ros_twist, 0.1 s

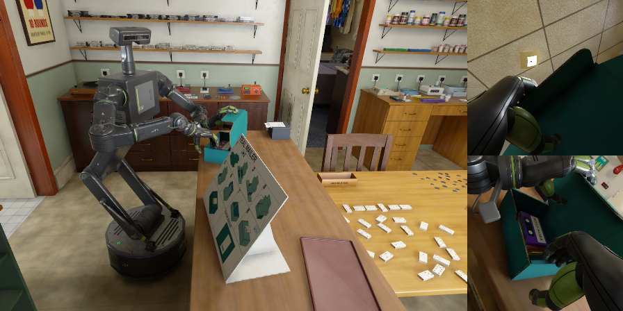R 483 -134 963, 14 18 -97, 57 79 23, 52, tips 15 13 124, 21 80 125, 4 81 125, -12 81 122, -27 83 109. L 574 23 1062, 99 -2 -10, -10 12 -99, 63, tips 15 -12 124, 21 -92 125, 4 -89 126, -13 -87 121, -27 -87 108. Base. Camera 927 -1284 1538, -23 87 -44, 96 27 3

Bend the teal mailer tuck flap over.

right_twist: {linear: {x: 0.000, y: 0.000, z: 0.000}, angular: {x: 0.00, y: 0.00, z: 0.00}}
right_gripper: {position: 0.053}
right_thumb: {thumb_x: 0.000, thumb_y: 0.000, thumb_z: 0.000}
right_index: {index_x: 0.000, index_y: 0.000, index_z: 0.000}
right_middle: {middle_x: 0.000, middle_y: 0.000, middle_z: 0.000}
right_ring: {ring_x: 0.000, ring_y: 0.000, ring_z: 0.000}
right_little: {little_x: 0.000, little_y: 0.000, little_z: 0.000}
left_twist: {linear: {x: -0.008, y: 0.003, z: -0.010}, angular: {x: 0.00, y: 0.11, z: -0.01}}
left_gripper: {position: 0.060}
left_thumb: {thumb_x: 0.000, thumb_y: 0.000, thumb_z: 0.000}
left_index: {index_x: 0.001, index_y: 0.022, index_z: -0.007}
left_middle: {middle_x: 0.003, middle_y: 0.015, middle_z: -0.001}
left_ring: {ring_x: 0.000, ring_y: 0.000, ring_z: 0.000}
left_little: {little_x: 0.000, little_y: 0.000, little_z: 0.000}
cmd_vel: {linear: {x: 0.000, y: 0.000}, angular: {z: 0.00}}
